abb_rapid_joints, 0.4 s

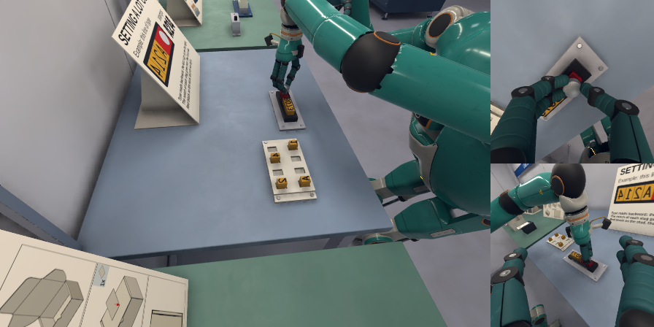R joints 45 53 32 124 -72 78 -93, 455 -218 230, 41 88 -23, 85 -46 -24, 126, tips 0 -75 146, 12 74 147, -12 74 147. L joints 129 21 -80 62 -77 91 -55, 532 -103 66, -1 -1 -100, -56 -83 1, 17, tips 0 19 144, 12 -12 145, -12 -17 146. Torso joints 380. Base. Camera 545 587 495, 10 -63 -77, -99 -16 0
T_ROB_R: MoveAbsJ [45.1,53.3,31.9,123.5,-72.4,77.7,-92.7], vmax, fine, tool0;
T_ROB_R: g_MoveTo 126.1;
T_ROB_R: Set_thumb [0.0,-74.9,145.6];
T_ROB_R: Set_index [11.5,73.6,146.7];
T_ROB_R: Set_middle [-11.5,73.6,146.7];
T_ROB_L: MoveAbsJ [128.6,21.1,-79.7,62.0,-77.4,91.2,-55.1], vmax, fine, tool0;
T_ROB_L: g_MoveTo 16.6;
T_ROB_L: Set_thumb [0.0,19.3,144.4];
T_ROB_L: Set_index [11.5,-12.2,144.9];
T_ROB_L: Set_middle [-11.5,-16.6,146.1];
Set_torso [379.6];
Set_base [0.0,0.0,0.0];

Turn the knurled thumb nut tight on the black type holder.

T_ROB_R: MoveAbsJ [44.9,53.2,31.8,123.6,-72.5,77.6,-92.8], vmax, fine, tool0;
T_ROB_L: MoveAbsJ [127.5,21.3,-78.1,62.9,-78.8,91.8,-103.9], vmax, fine, tool0;
T_ROB_L: g_MoveTo 1.7;
T_ROB_L: Set_thumb [0.0,-9.7,129.4];
T_ROB_L: Set_index [11.5,6.8,135.9];
T_ROB_L: Set_middle [-11.5,8.4,134.1];
Set_torso [380.7];
Set_base [0.0,0.1,0.0];
